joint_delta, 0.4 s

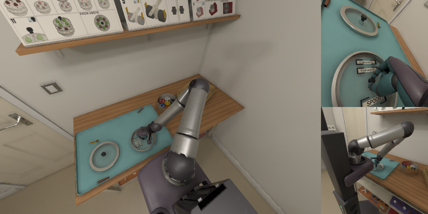R joints 49 70 41 127 4 -15 -89, 392 68 882, 0 0 -100, 62 79 0, 4, tips 15 32 124, 16 59 126, 6 44 67, -10 40 59, -21 40 53. Torso joints 823. Base. Camera 10 116 1705, 56 -31 -77, -48 -88 0

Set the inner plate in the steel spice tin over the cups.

R519399536531536549535496t501511497i502489496m500500495r500501498l500502497
